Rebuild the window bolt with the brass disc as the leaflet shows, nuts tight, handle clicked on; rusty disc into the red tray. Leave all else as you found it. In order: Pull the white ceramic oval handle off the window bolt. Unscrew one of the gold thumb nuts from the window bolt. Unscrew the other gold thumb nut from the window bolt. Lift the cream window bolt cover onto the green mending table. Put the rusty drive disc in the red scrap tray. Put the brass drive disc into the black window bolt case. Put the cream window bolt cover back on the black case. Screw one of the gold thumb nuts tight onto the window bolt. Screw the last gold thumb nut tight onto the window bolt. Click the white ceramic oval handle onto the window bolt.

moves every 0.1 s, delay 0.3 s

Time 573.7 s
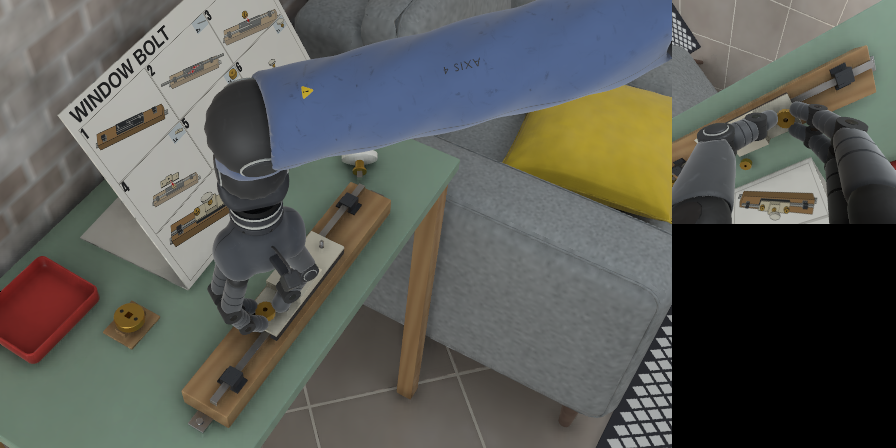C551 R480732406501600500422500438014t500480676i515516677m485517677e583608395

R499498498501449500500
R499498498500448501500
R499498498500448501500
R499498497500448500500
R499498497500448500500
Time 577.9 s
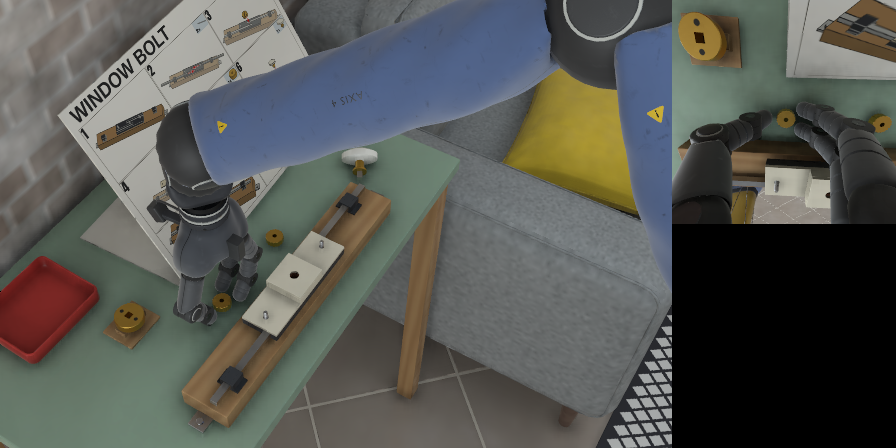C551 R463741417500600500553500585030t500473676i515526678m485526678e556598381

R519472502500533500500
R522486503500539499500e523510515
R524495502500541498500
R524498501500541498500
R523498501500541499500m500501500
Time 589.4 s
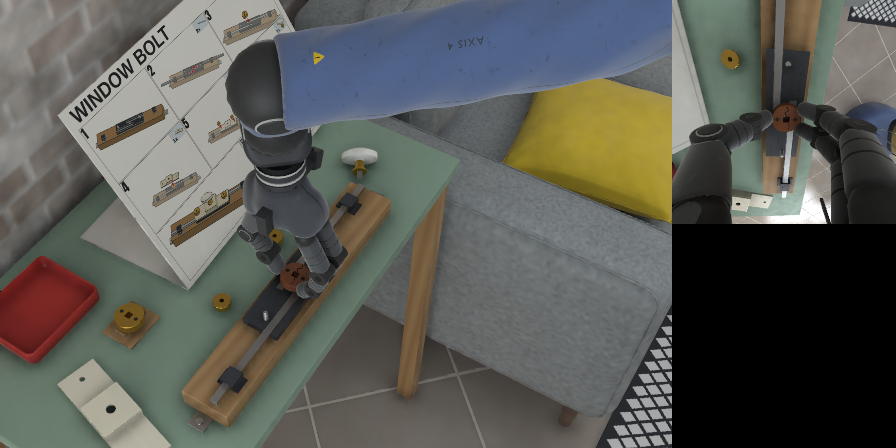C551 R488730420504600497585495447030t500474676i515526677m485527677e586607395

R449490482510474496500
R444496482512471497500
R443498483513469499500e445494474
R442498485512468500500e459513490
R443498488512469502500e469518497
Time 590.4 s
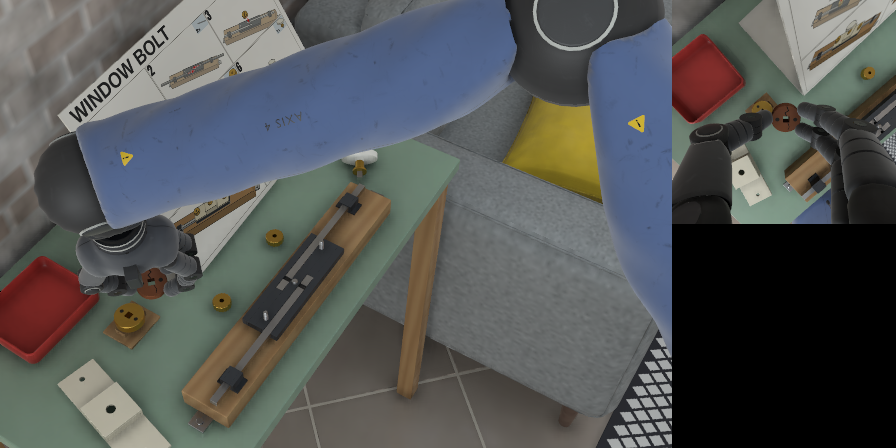C551 R437724411493594535593494535030t500474676i515526677m485527677e544600376

R445500505509470511500e497515508
R451504506508472510500e498520511
R468512504505481508500
R487519501502492505500
R498514501
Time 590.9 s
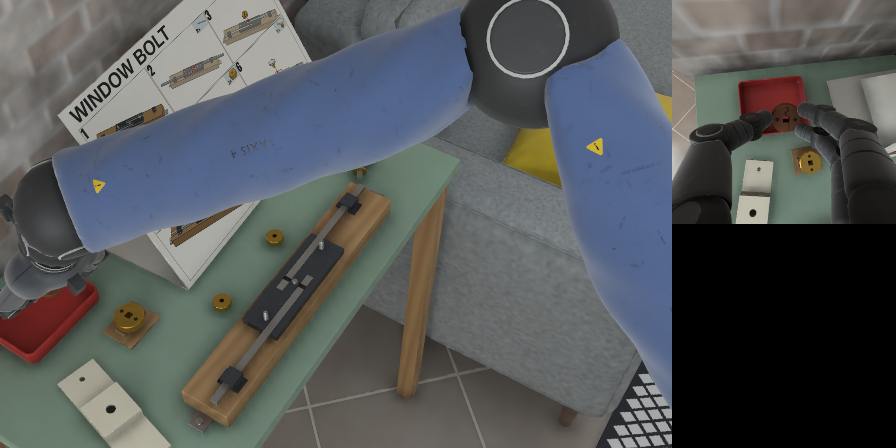C551 R406726412461584537562495578030t500474676i515526677m485527677e539604375

R501503500500499502500
hold
hold
R504507503
R505517506
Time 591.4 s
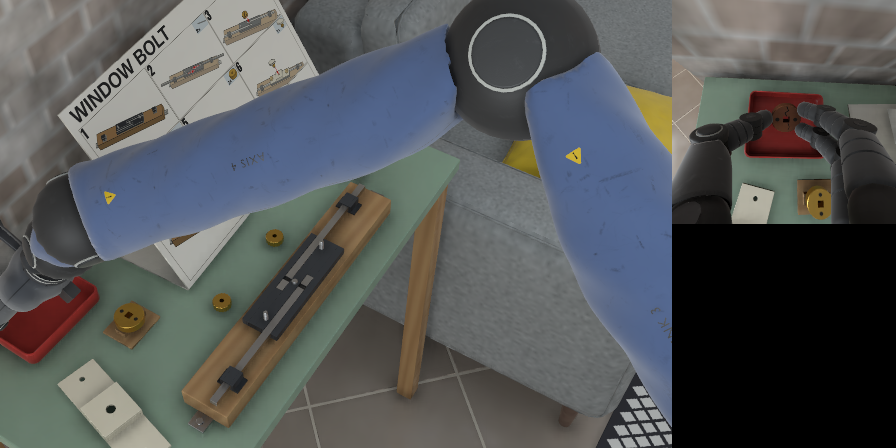C551 R402732413455582535556496583030t500474676i515526677m485527677e538608377

R505520505
R502516501t500509497i500494498m500493498
R501508498t500503499i500498499m500498499
R501501498t500499500i500501500m500501500
R501497499500501500500t500498500i500502500m500502500
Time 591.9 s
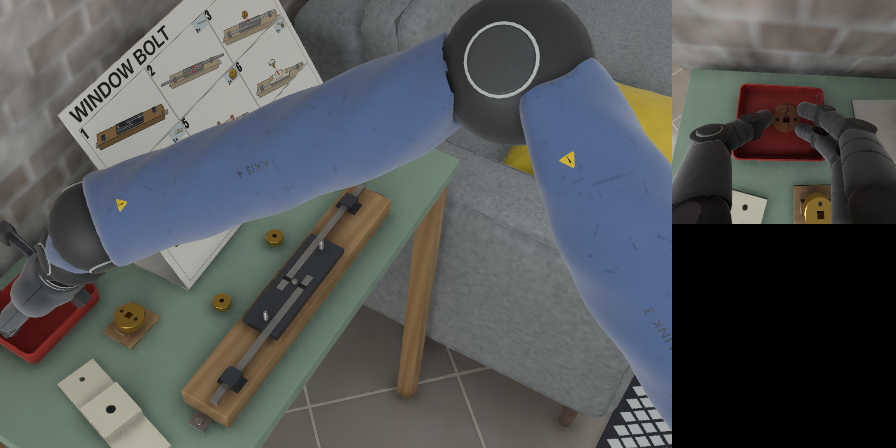C551 R403740415455582535556496583030t500474676i515527677m485527677e537612379

Rt500497500i500503500m500503500
Rt500496500i500503500m500503500
Rt500496500i500503500
Rt500497500m500502500
Rt500498501
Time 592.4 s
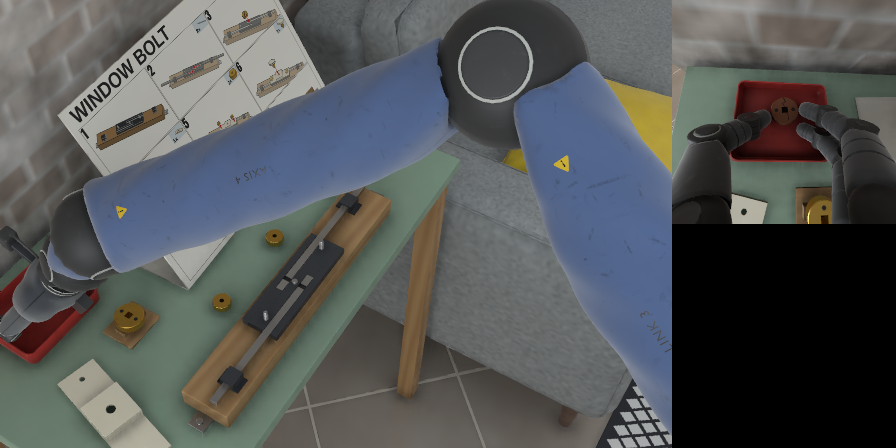C551 R404740415455582535557496582037t500470676i515530677m485530677e537612379

Ri500501501m500501501
hold
Rt500499500
hold
R501496499
R503484498500503499500
R506472496498508498500t500498500i500502500m500502500e497492494
R512475491495519494500e485493486
R518487489491530491500
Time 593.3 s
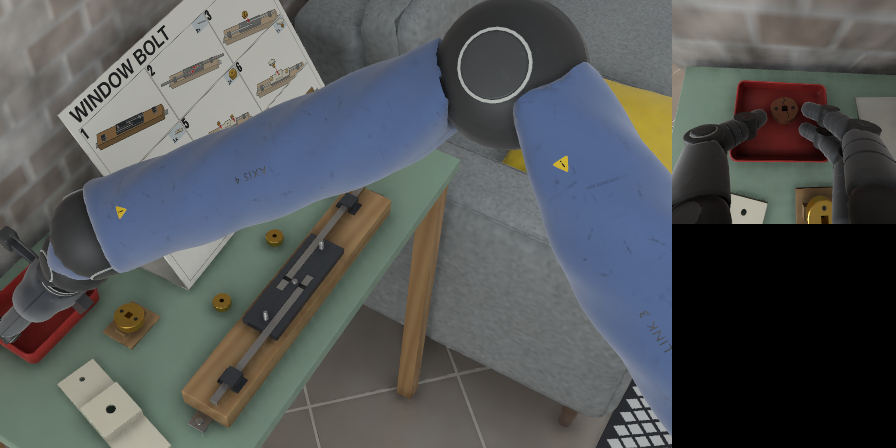C551 R404740415455582535557496582044t500466677i515532678m485532678e537611378

R520496487489536490500
R522498488488538491500
R524499489486538493500
R525498490486538495500
R526499493485538496500e488523503
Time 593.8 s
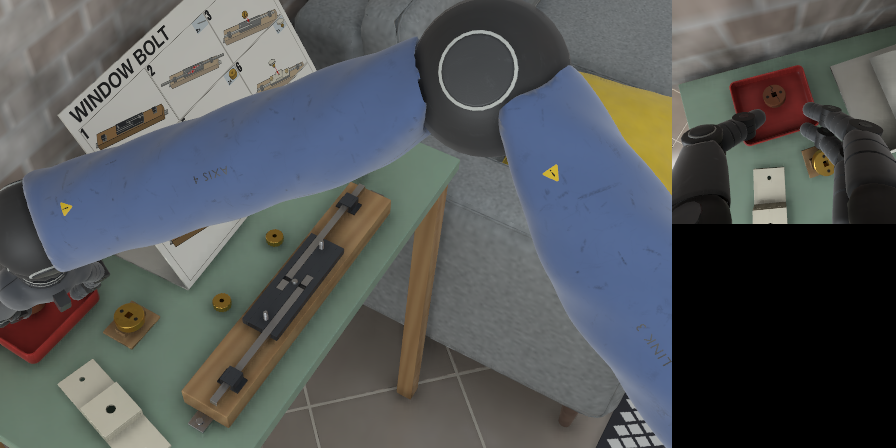C551 R412732410482591537587497549047t500464677i515534678m485534678e527609370

R525498496484538498500
R526500503485536501500
R526499508486534502500e516514519
R524499510489529503500e518510518
R518498509492522503500
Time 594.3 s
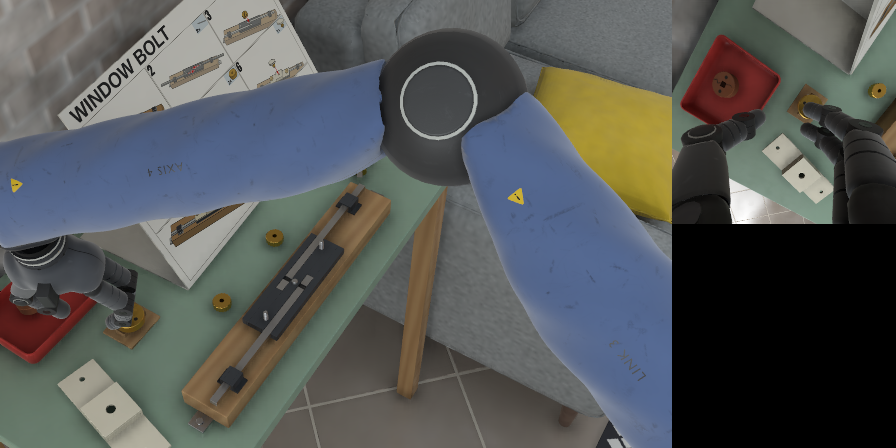C551 R425733406505599515599497484048t500464677i515534678m485534678e527616374

R510498506495512502500
hold
hold
R501498498
hold
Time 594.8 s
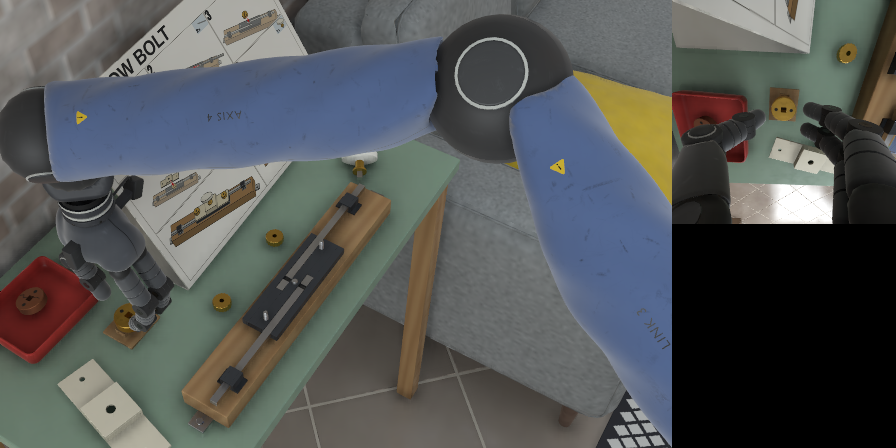C551 R434733410502600498585497448048t500464677i515534678m485534678e536619381

hold
hold
R502499499
hold
hold
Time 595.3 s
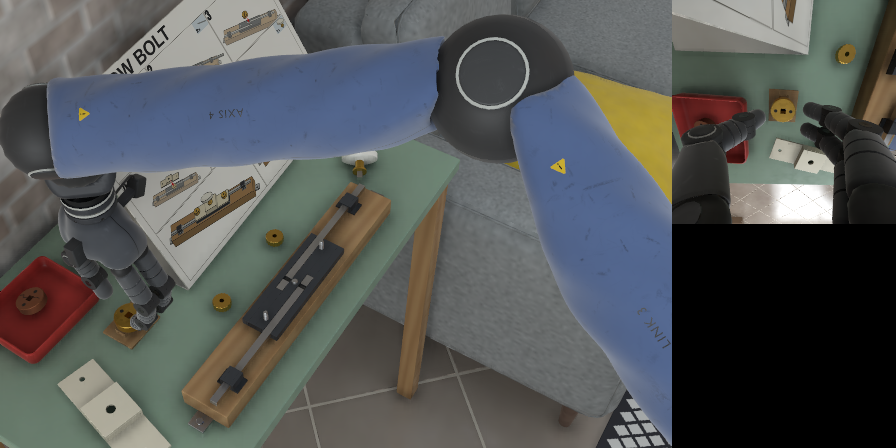C551 R434733410503600498585497448048t500464677i515534678m485534678e536619381

hold
R500506499500501500500
R499515499
R499518499500501500500
R500514499
R501507499
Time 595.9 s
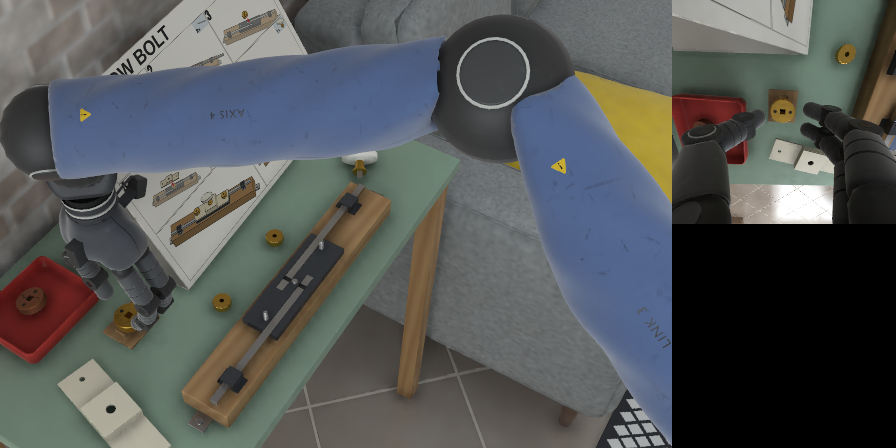C551 R434735410503600498585496447048t500464677i515534678m485534678e535620382

hold
hold
Rt500504500i500495500m500495500
R501498499t500505500i500494500m500494500
Rt500505500i500494500m500494500
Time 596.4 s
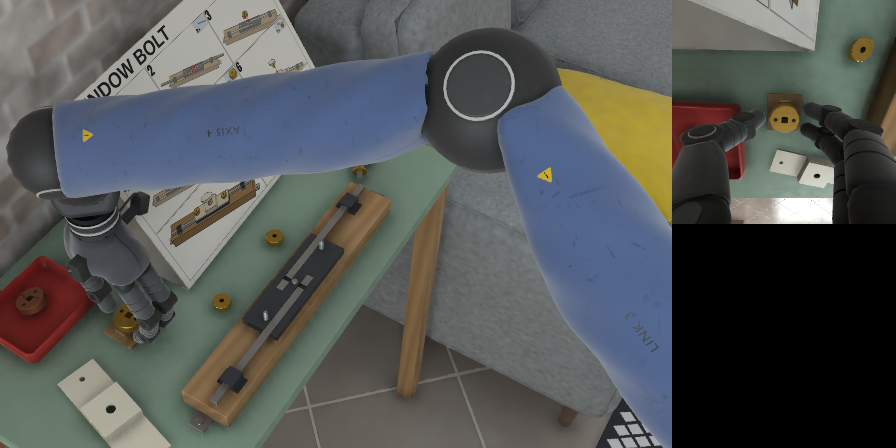C551 R434741410503600498585496447048t500464677i515534678m485534678e535622382

Rt500505500i500494500m500494500
Rt500505500i500494500m500494500
Rt500501500i500494500m500494500
Rt500501499i500498499m500498499
Rt500506498i500496498m500496498
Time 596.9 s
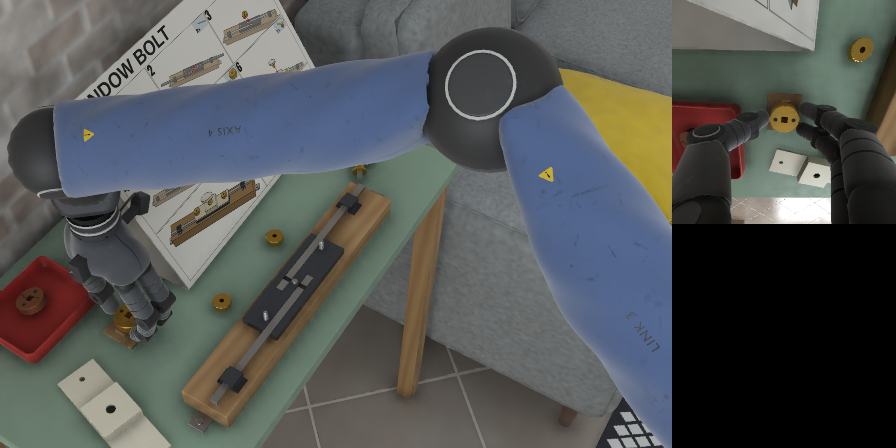C551 R434741410503600498585496447034t500470677i515527678m485527679e535622382

Rt500512497i500494498m500494498
Rt500514496i500492497m500491497
hold
Ri500491497m500490497
hold
hold
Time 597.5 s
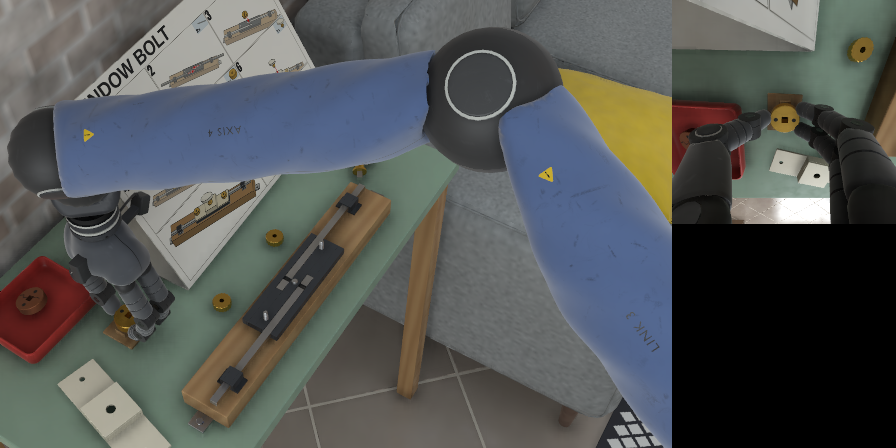C551 R434741410503600498585496447030t500472676i515525678m485525678e535622382

R501486499
R502473498
R511461497e507477494
R524458497e519473499
R541469496e537481512
R556487497e551493523
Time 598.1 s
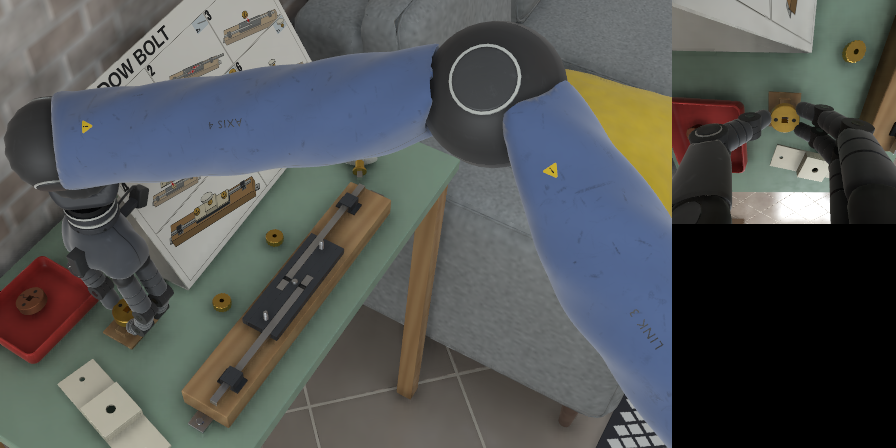C551 R434734410503600498585497447030t500472676i515524678m485525678e538616381

R562498501e556501526
R563498505500500499500e556506525
R561498512
R559498518
R554501521
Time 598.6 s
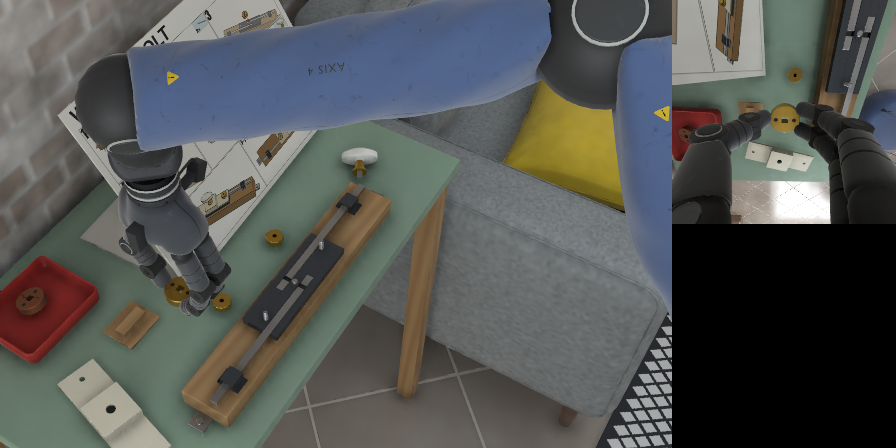C551 R459725410502600498585498447030t500472676i515524678m485525678e567611392

R547504521
R529511513e519510507
R513516505e501500500
R503512500e493497498
Re495499499
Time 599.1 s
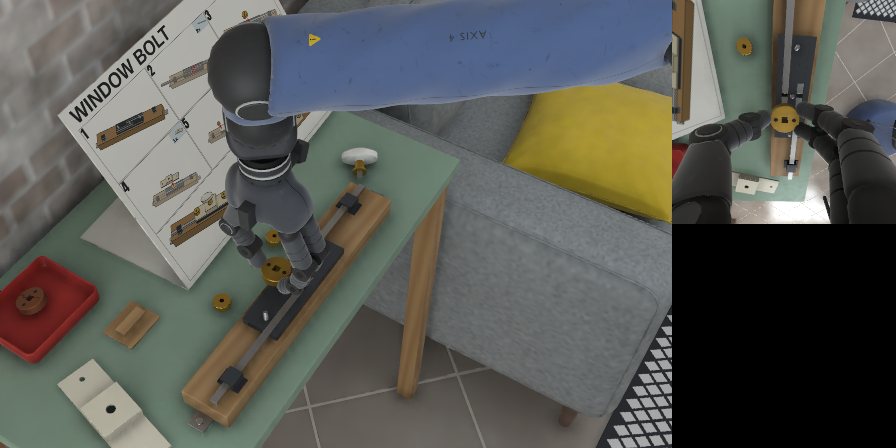C551 R487726420502600498585497447030t500472676i515524678m485525678e591617400

hold
hold
hold
hold
R500498499
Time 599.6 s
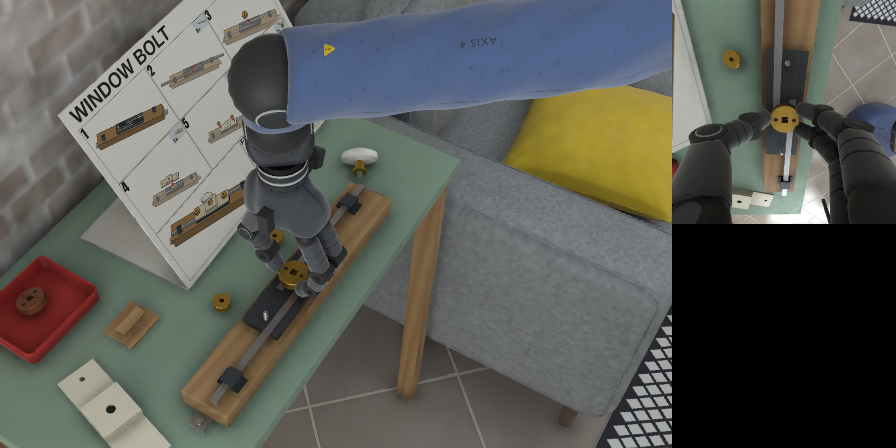C551 R488731420503600498585496447030t500472676i515524678m485525678e590616400

R499498499
hold
hold
hold
R501499499
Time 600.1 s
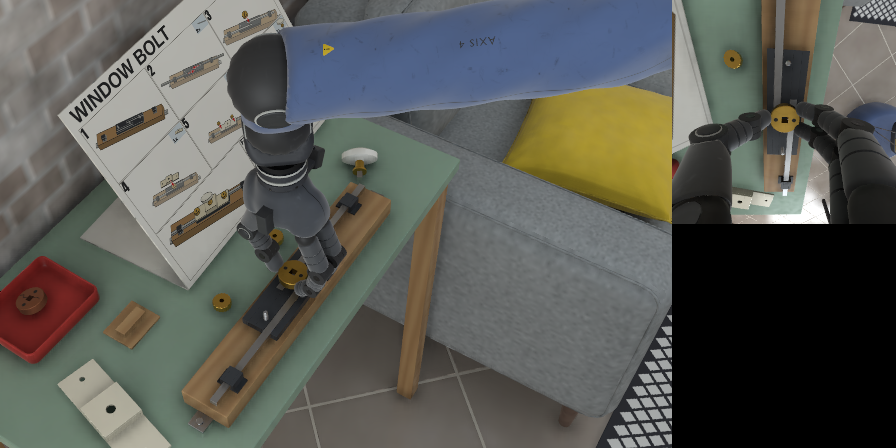C551 R488731420503600498585496447030t500472676i515524678m485525678e589616400

R501500499e496497498
R501501499e495495497
R501500500e495493496
R501501500e496497498
R502502499e496501500
R501503499e497504501
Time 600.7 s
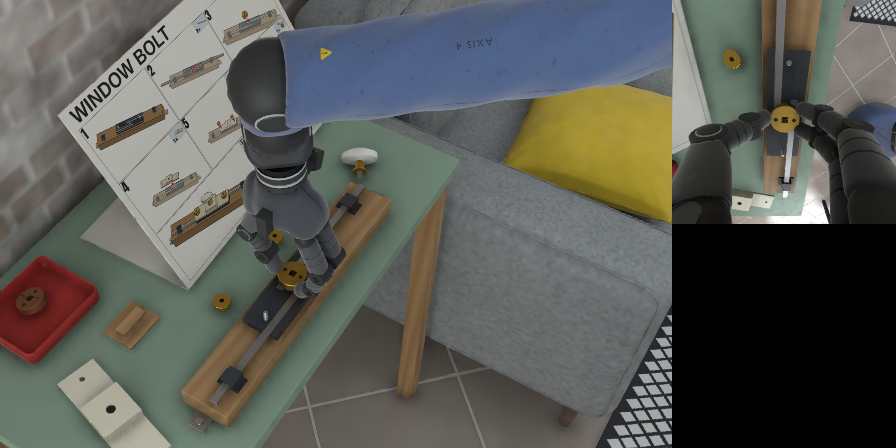C551 R488732420503600498585496447030t500472676i515524678m485525678e588613398

R500502499e497504501
R500501499e497503501
R501498499e498502501
hold
hold
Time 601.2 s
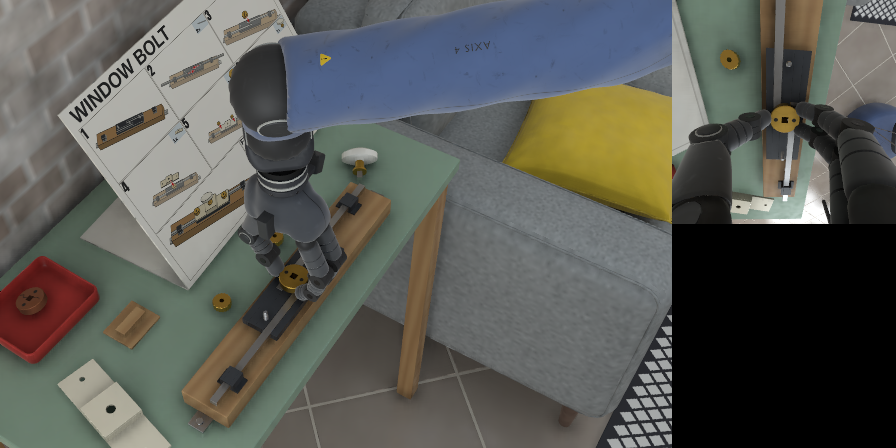C551 R488733421503600498585496447030t500472676i515524678m485525678e588613398

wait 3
R500498499t500506498i500496499m500495499
Rt500499500i500499500m500499500
Rt500498500i500501500m500501500
Rt500498500i500503500m500503500
Rt500497500i500504500m500504500
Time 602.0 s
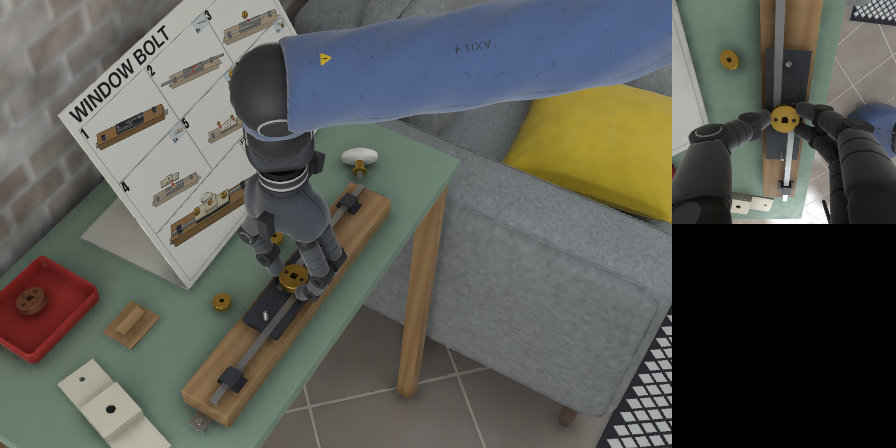C551 R488733421503600498585496447031t500472676i515525678m485525678e588613398

Rt500495500i500507500m500507500
Rt500497500i500507500m500507500
Ri500504500m500504500
hold
hold
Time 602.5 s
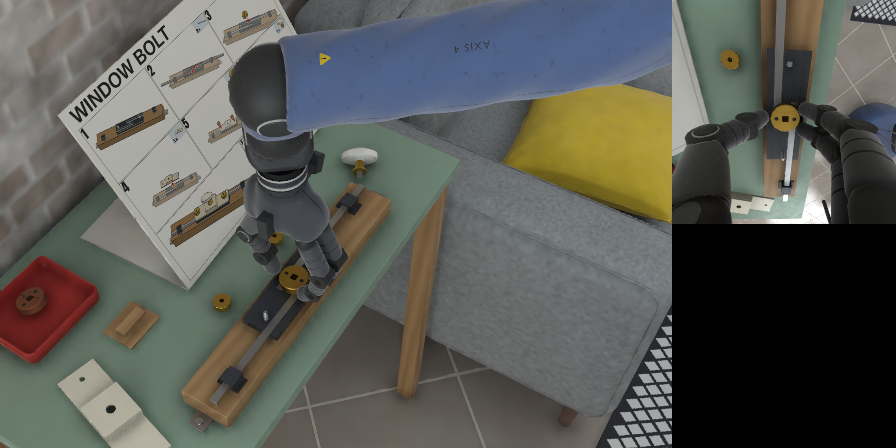C551 R488733421503600498585496447042t500466677i515531678m485531678e588613398

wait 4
R502498499
hold
hold
hold
R497481496500498500500t500491500i500508500m500508500
R491467491500494500500t500490500i500510500m500510500e490479488
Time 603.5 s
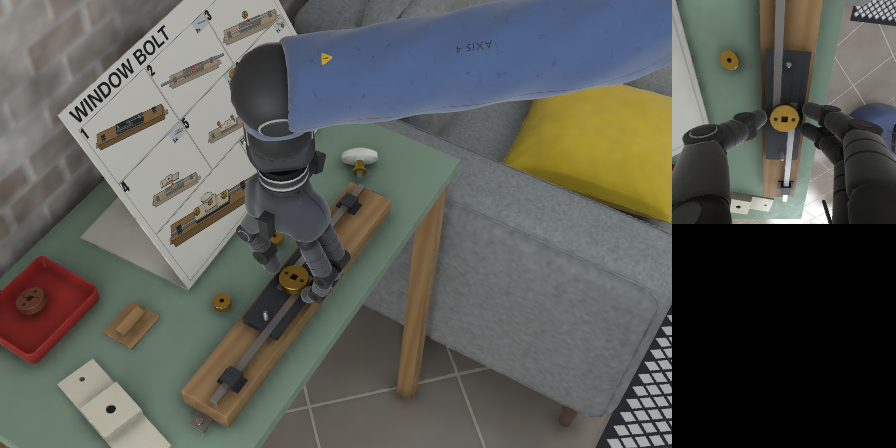C551 R488733421503600498585497447045t500466677i515533678m485533678e588613398

R475470478500482501500i500508500m500508500e473472481
R459487465500471500500e455476478
R450496459501466500500e447482477
R449499458500465501500
R450499458500464501500
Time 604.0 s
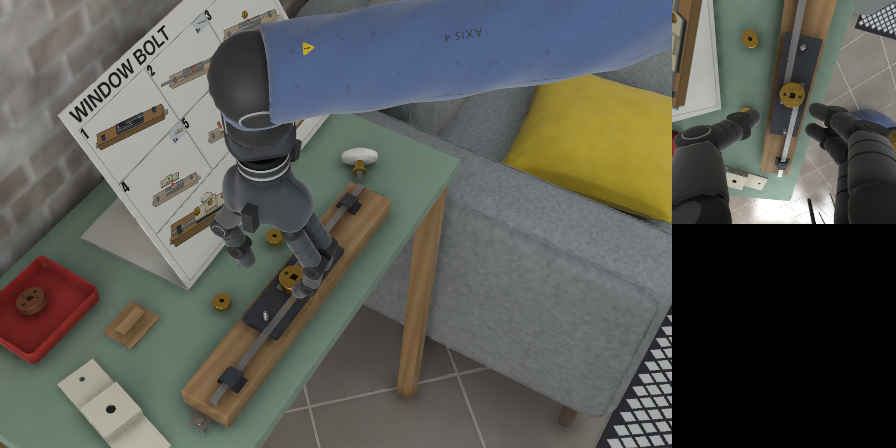C551 R478724412503600499595497469063t500456677i515542678m485542678e578602391

R449498457500464501500
R449498456499464502500e452497476
R449499458499465502500e457512486
R453506462499467502500e458517488
R459515466499471501500e461523492
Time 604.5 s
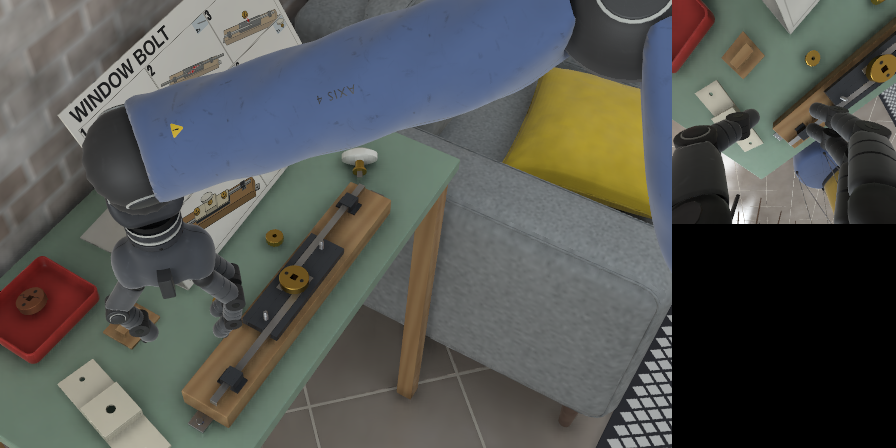C551 R450724391503600501594497533064t500456677i515543678m485543678e552594376

R474523477500481501500e473526500
R491528491
R500519499
R502505499
hold
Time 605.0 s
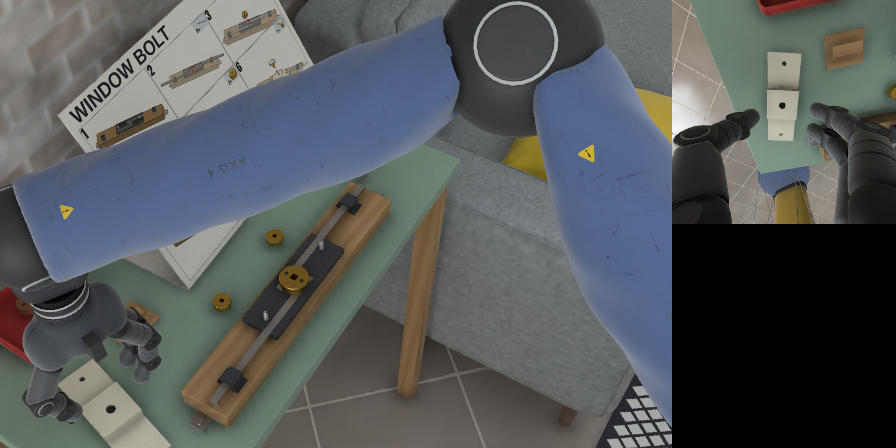C551 R433733377502600502573497569064t500456677i515543678m485543678e535603372

R501497499500500501500
R500500500
R501509500
R501517499
R501518499
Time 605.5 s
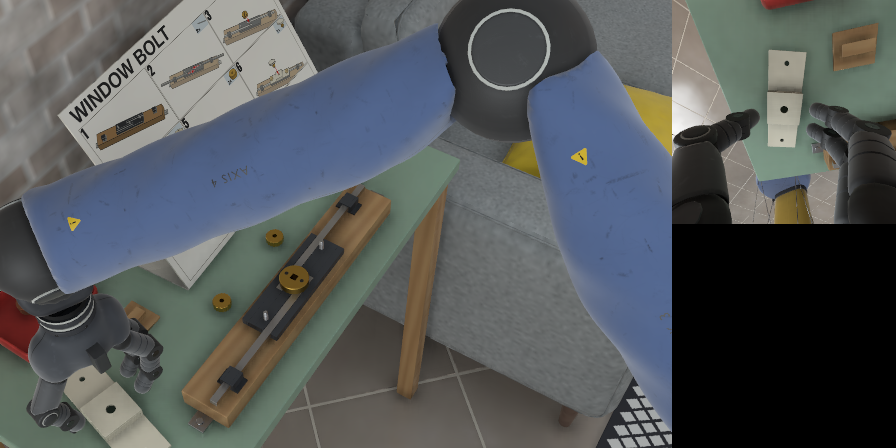C551 R433735377501600501573498569064t500456677i515543678m485543678e535604373

R501514499
R501507499
hold
hold
Rt500504500i500496500m500496500
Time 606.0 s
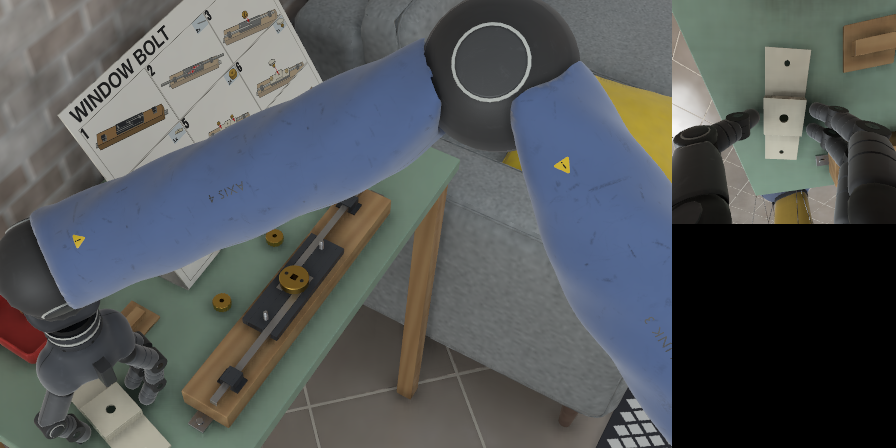C551 R433743377501600501573498569064t500456677i515543678m485543678e533608374

Rt500505500i500495500m500495500
Rt500505500i500495500m500495500
Rt500505500i500495500m500495500
Rt500505500i500495500m500495500
Rt500505500i500495500m500495500
Rt500503499i500498499m500498499
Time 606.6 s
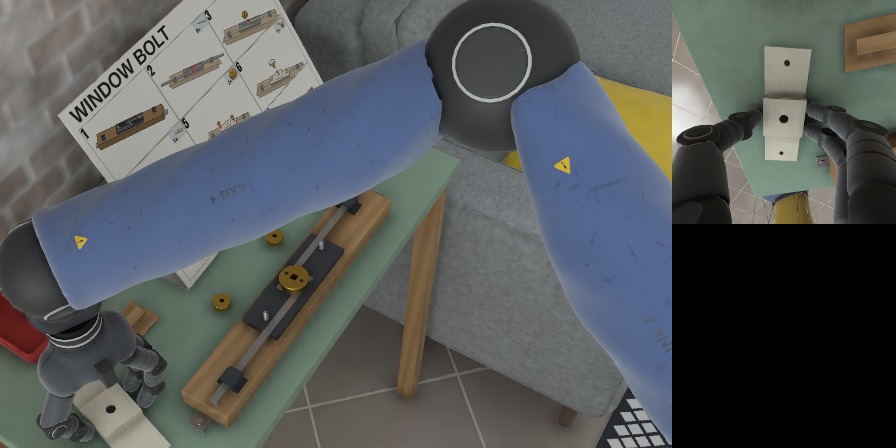C551 R433743377501600501573499569055t500460677i515538678m485538678e534608374

Rt500510497i500493498m500493498
Rt500516496i500488497m500488497
Rt500518495i500487497m500486497
Rt500518495i500486497m500486497
Rm500486497
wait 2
R501484499
R502469500
R506453503500504500500e512484498
R514449508500509500500e519485503
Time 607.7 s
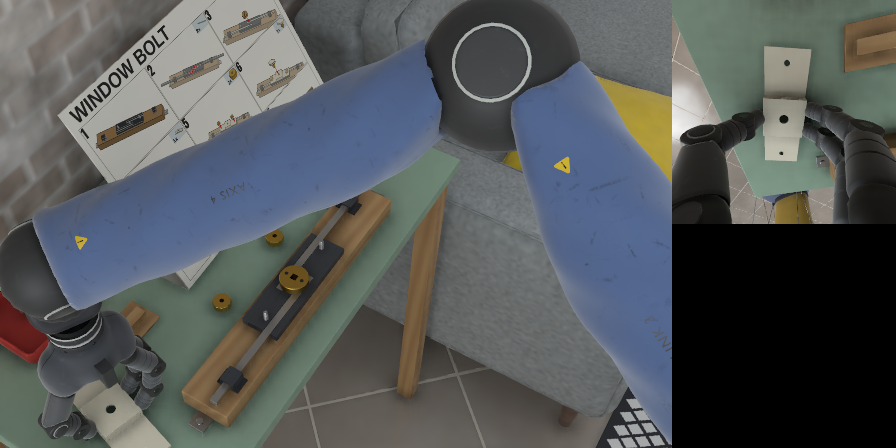C551 R433742377501600501573498569048t500464676i515535678m485535678e534607374

R528461521500519500500e530493514
R542480532500528499500e538504524
R550494538499533499500
R550497539500534499500
R551498538500534499500
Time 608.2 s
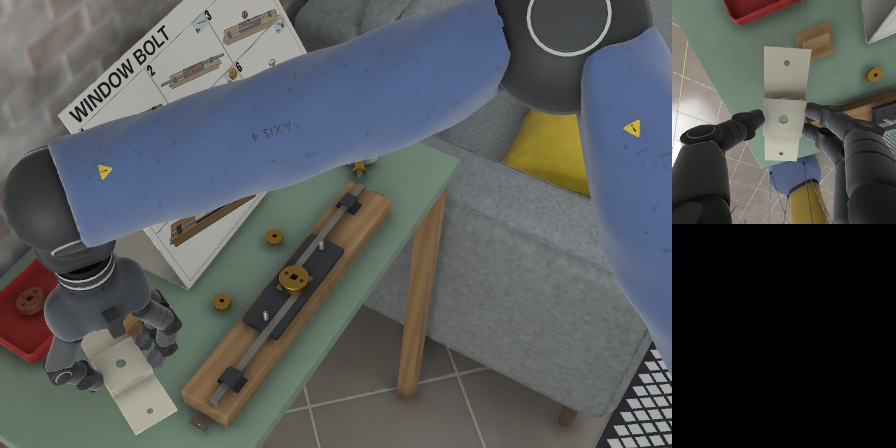C551 R444723385501600501588499547048t500464676i515535678m485535678e550601380

R551497538500534499500
R551497538500534499500e546522525
R550498538501533499500e542521521
R548499536500532499500e538508512
R542499531500529499500e529493502
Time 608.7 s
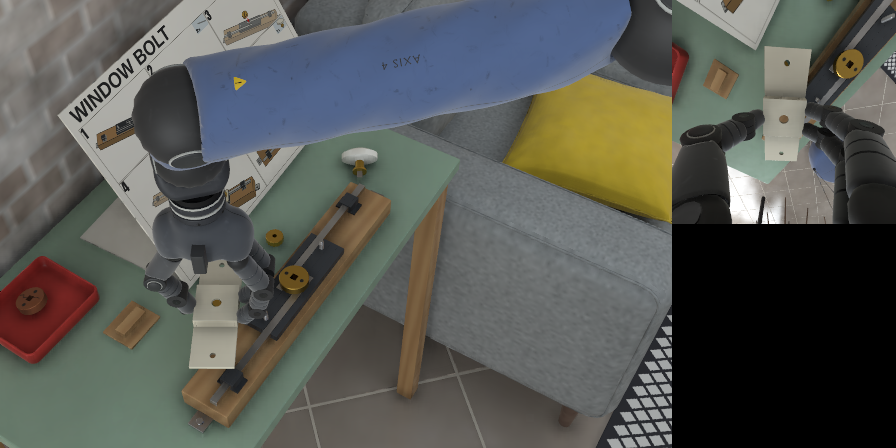C551 R471723406501600499599499487048t500464676i515535678m485535678e577610394

R528505520501519499500e513488496
R514511509501509499500e500491495
R505509503501503499500e494496497
R502502501e495499499
hold
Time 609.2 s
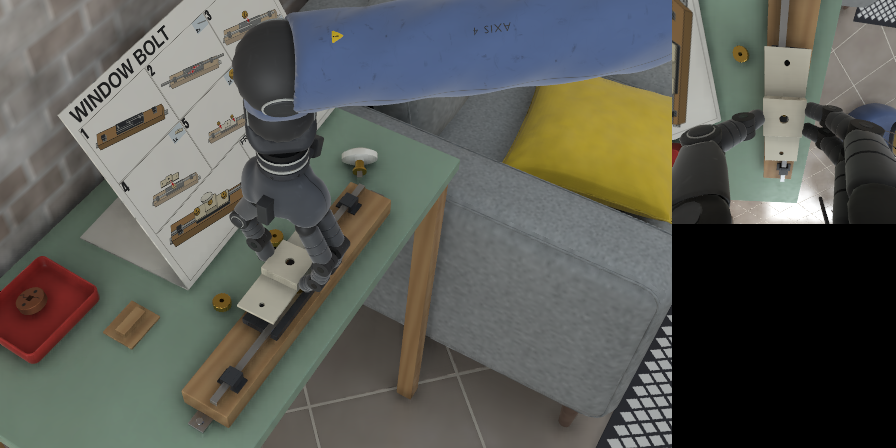C551 R488726420501600499585499448048t500464676i515535678m485535678e591609397

hold
hold
hold
R500498498
R500497498
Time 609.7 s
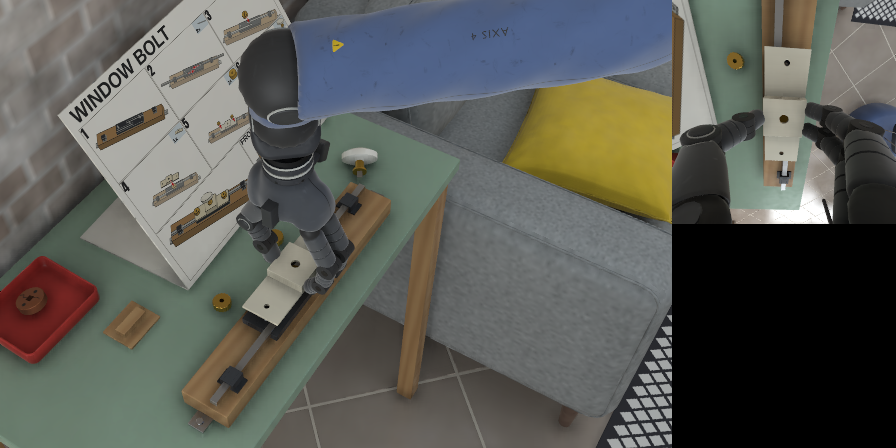C551 R489728420501600499585498447048t500464676i515535678m485535678e591608396

hold
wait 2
R500498499
R500499499
R500500498
R501502498500501501500
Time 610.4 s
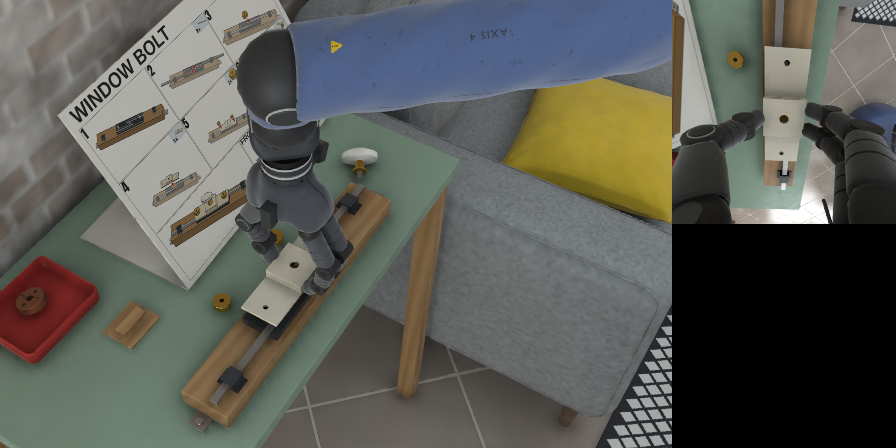C551 R489728420501600499585498447048t500464676i515535678m485535678e590608396

R501503499
R501503500
R500503499
R500503498
R501503499
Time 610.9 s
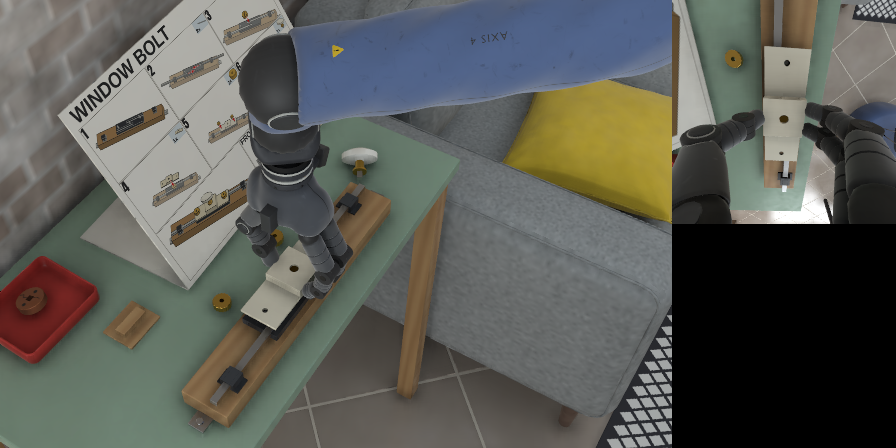C551 R489730420501600499584499446048t500464676i515535678m485535678e591609397

R501503499
R501503499
hold
hold
hold
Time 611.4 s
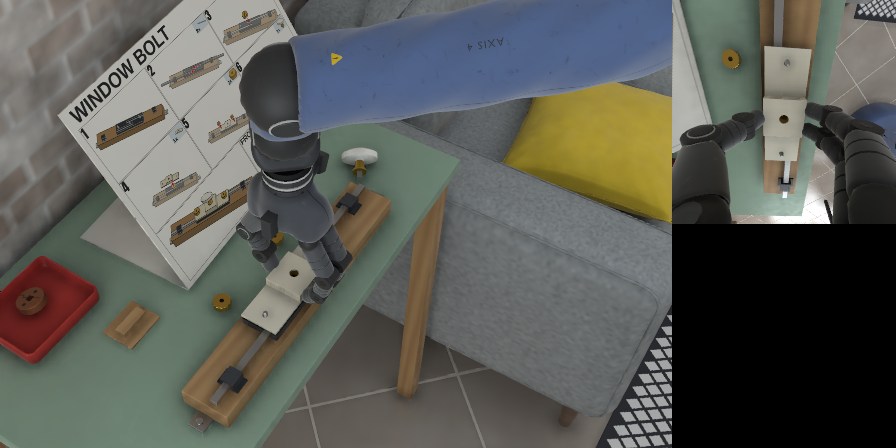C551 R488733420501600499584499446048t500464676i515535678m485535678e590611397

hold
hold
R501499499t500509498i500493499m500493499
Rt500499500i500499500m500499500
Rt500499500i500501500m500501500
Rt500498500i500503500m500503500
Rt500497500i500504500m500504500
Rt500496500i500505500m500505500
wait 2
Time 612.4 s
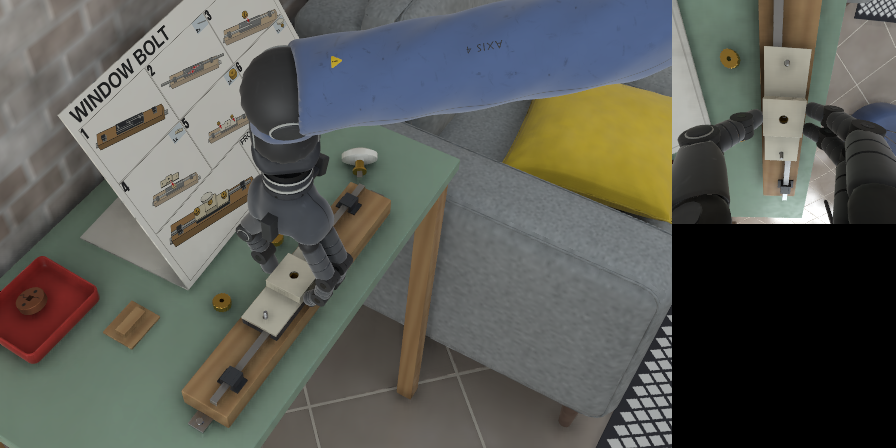C551 R488734420501600499584499446054t500461676i515538678m485538678e590611397

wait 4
R501498499
hold
hold
R499484499500495500500t500508500i500492500m500492500
R495472498500489500500t500512500i500488500m500488500
R488475497501477500500t500512500i500488500m500488500
R482488496501465500500t500502500i500499500m500498500
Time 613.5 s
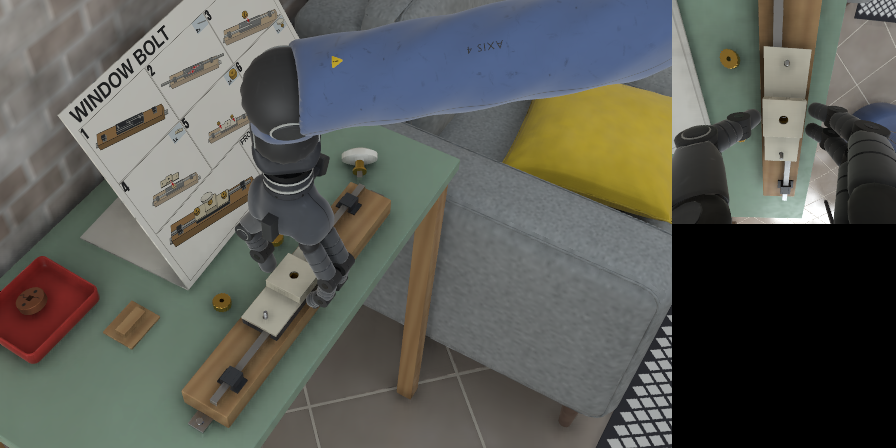C551 R488732420501600499586499449057t500459676i515540678m485540678e590610397

R478496496500460500500t500507499i500494499m500494499
R478498497500459500500t500501500i500499500m500498500
R479498497500459501500t500508498i500493499m500493499e474492489
R479498496500459502500t500500501i500498501m500499501
R479498496500460502500t500504499i500497499m500497499
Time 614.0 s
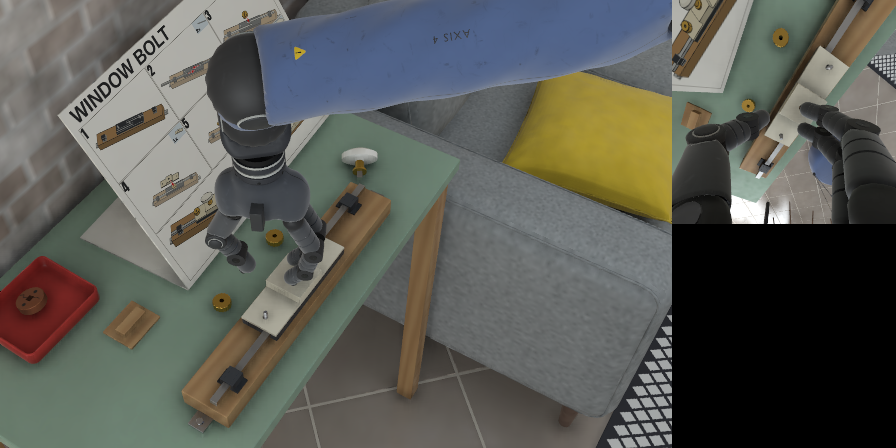C551 R479726419502600500600499506033t500472676i515528678m485528678e578599389

R478500496500459501500t500498501i500501500m500501500
R479507496500460501500i500501500m500501500
R481515497500465501500
R490522498500478501500
R497524499e491517508
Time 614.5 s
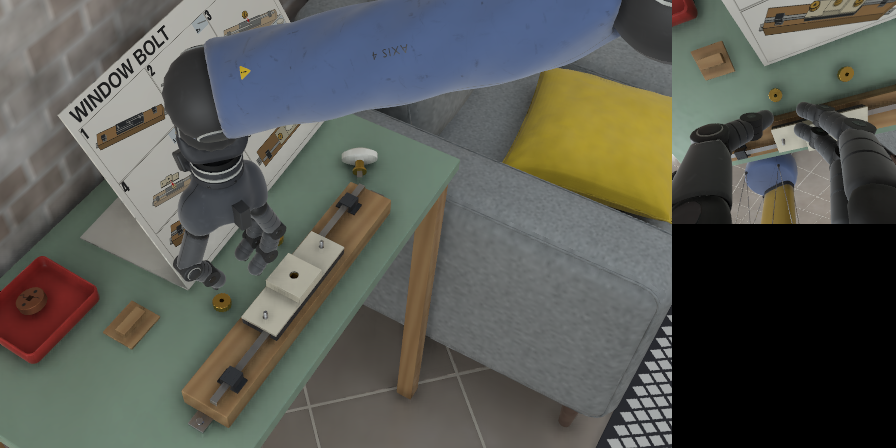C551 R467727417501600499568500573030t500473676i515526677m485526678e564593381

R501516499
R501505499
R501498498501500501500
hold
hold
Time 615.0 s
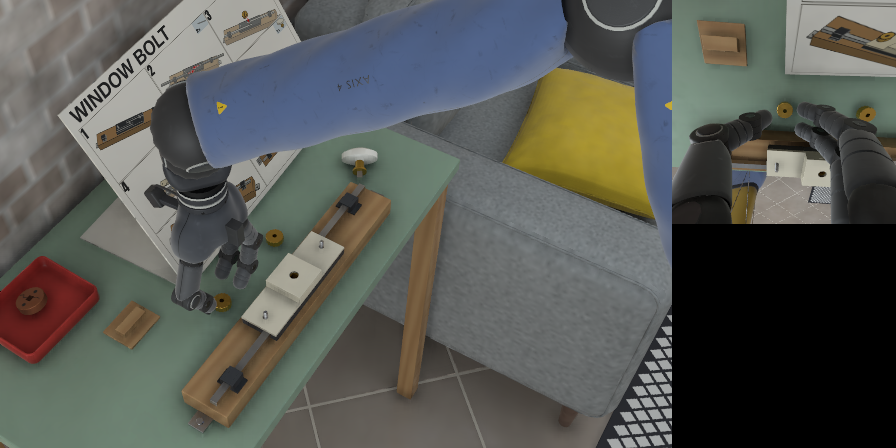C551 R464737417500600499553500585031t500473676i515526678m485526678e558597381

hold
hold
R500507499
R500515499
R501516500
